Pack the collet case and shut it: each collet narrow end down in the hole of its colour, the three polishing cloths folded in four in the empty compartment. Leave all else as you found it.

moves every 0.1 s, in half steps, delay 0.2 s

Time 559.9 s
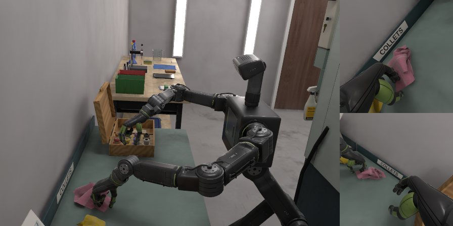C520 R464657574495596471405486472036t515521624i524573626m506573625r490541566l478539559e518620667 L450690504502600498597497474029t515475625i523432626m506431625r490460566l479461559e542633469

hold
L502502501502500501500
R502498501 L502506501504500502500
L503510499505500503500
L504508500
L504506500504500502500
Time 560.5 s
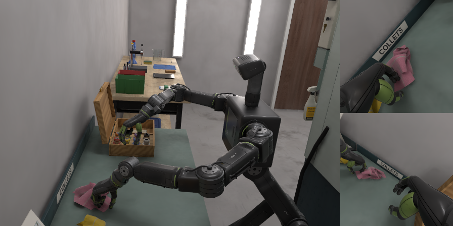C520 R464657574495596471405487472036t515521624i524573626m506573625r490541566l478539559e518620667 L449691504502600500597499474029t515475625i523432626m506431625r490460566l479461559e542633468

L504506502
L502506501i500500499
hold
L504506502
hold
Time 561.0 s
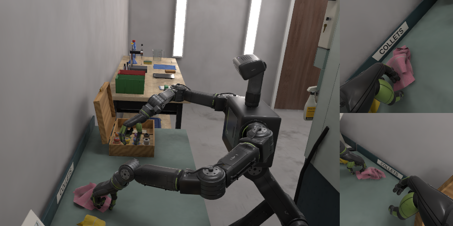C520 R464657574495596471405486472036t515521624i524573626m506573625r490541566l478539559e518620667 L449692504500600503597501474028t515475625i523432625m506432625r490460566l479461559e543635468

Lt500493499i500503500m500505500
Lt500494500
Lt500494500m500505500
Lt500495500i500503501m500505500
Lt500494500i500503501m500505500
Lt500494499i500504500m500505500
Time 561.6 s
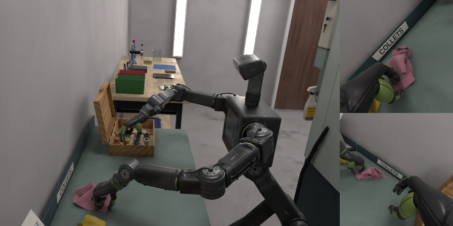C520 R464657574495596471405486472036t515521624i524573626m506573625r490541566l478539559e518620667 L449692504500600503597500474019t515471625i523435625m506438625r490460566l479461559e543635468

Lt500494500i500506500m500505500
Lt500495500i500506500m500505500
Lt500496500i500505500m500505500
Lt500494500i500506500m500505500
Lt500494500i500506500m500505500
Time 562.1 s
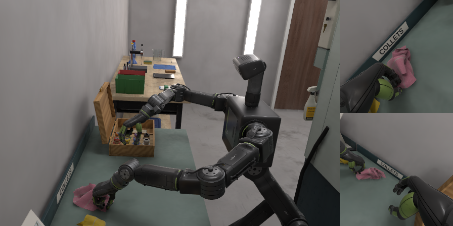C520 R464657574495596471405486472036t515521624i524573626m506573625r490541566l478539559e518620667 L449692504500600503597501474004t515463625i524442626m506445625r490460566l479461559e543635468

Lt500492500i500506500m500505500
Lt501496499i500503499m500506499
Lt502482494i498509497m499508496r500500498l500500499
Lt504467488i495517494m498515492r500500497l500500497
Lt505458481i494521491m497519489
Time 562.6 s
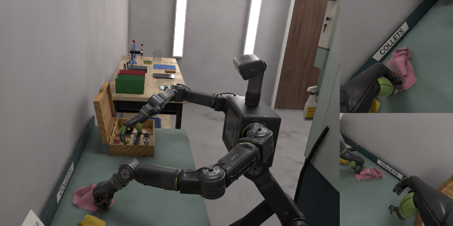C520 R464657574495596471405486472036t515521624i524573626m506573625r490541566l478539559e518620667 L449692504500600503597501474000t514463626i525446626m507449627r490460566l479461559e543635468

Lr500500497
L504508502t505459481r500500497l501499498
L502508501m496521488l501499498
L501508503r500500497l500499498
Ll500500498
